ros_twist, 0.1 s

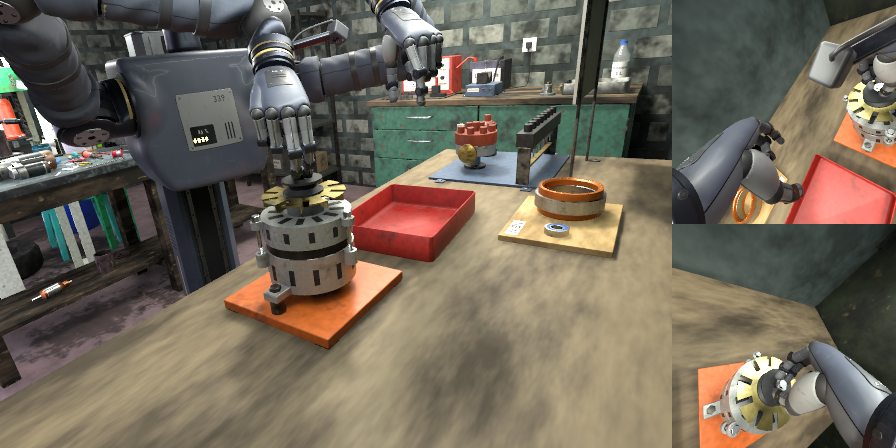R 512 -38 206, 0 0 -100, 89 -46 0, 12, tips 16 33 124, 23 60 125, 6 61 126, -9 40 60, -21 40 54. L 511 179 274, 0 0 -100, -97 25 0, 45, tips 15 -6 125, 15 -87 125, 6 -44 74, -10 -40 66, -21 -39 60. Camera 1002 -344 345, -75 55 -37, 62 78 -9

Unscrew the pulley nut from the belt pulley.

right_twist: {linear: {x: 0.000, y: 0.005, z: 0.001}, angular: {x: -0.01, y: 0.01, z: 2.06}}
right_gripper: {position: 0.000}
right_thumb: {thumb_x: -0.005, thumb_y: 0.015, thumb_z: -0.005}
right_index: {index_x: -0.001, index_y: -0.009, index_z: 0.000}
right_middle: {middle_x: 0.001, middle_y: -0.009, middle_z: 0.000}
right_ring: {ring_x: 0.000, ring_y: 0.000, ring_z: 0.000}
right_little: {little_x: -0.003, little_y: 0.001, little_z: -0.015}
left_twist: {linear: {x: 0.000, y: 0.000, z: 0.000}, angular: {x: 0.00, y: 0.00, z: 0.00}}
left_gripper: {position: 0.045}
left_thumb: {thumb_x: 0.000, thumb_y: 0.000, thumb_z: 0.000}
left_index: {index_x: 0.000, index_y: 0.000, index_z: 0.000}
left_middle: {middle_x: 0.000, middle_y: 0.000, middle_z: 0.000}
left_ring: {ring_x: 0.000, ring_y: 0.000, ring_z: 0.000}
left_little: {little_x: 0.000, little_y: 0.000, little_z: 0.000}
